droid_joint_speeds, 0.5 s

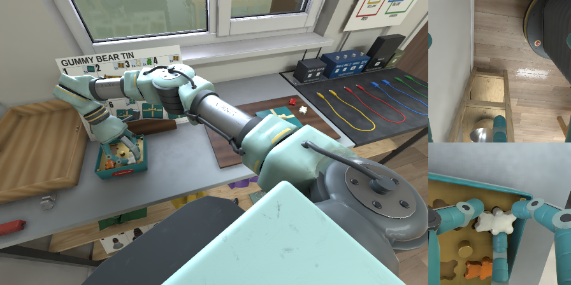R joints 88 0 -97 51 -123 131 42, 519 -29 53, -37 -15 -91, -75 63 20, 37, tips 0 -28 146, 20 12 145, -24 15 146. L joints 36 117 -33 139 -99 92 -68, 223 431 168, 0 0 -100, 30 -95 0, 142, tips 0 82 147, 71 -41 147, -71 -41 147. Torso joints 356. Base. Head -37 50. Camera 86 -44 526, 51 -39 -77, -61 -80 0

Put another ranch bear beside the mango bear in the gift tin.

[0.00, 0.00, -0.01, -0.01, 0.00, 0.00, -0.01, 0.68, 0.000, -0.014, 0.002, 0.006, 0.004, 0.000, -0.010, 0.012, 0.002, 0.00, 0.00, 0.01, 0.00, 0.00, 0.00, 0.00, 0.00, 0.000, 0.000, 0.000, 0.000, 0.000, 0.000, 0.000, 0.000, 0.000, 0.000, 0.000, 0.000, 0.000, 0.00, 0.00]
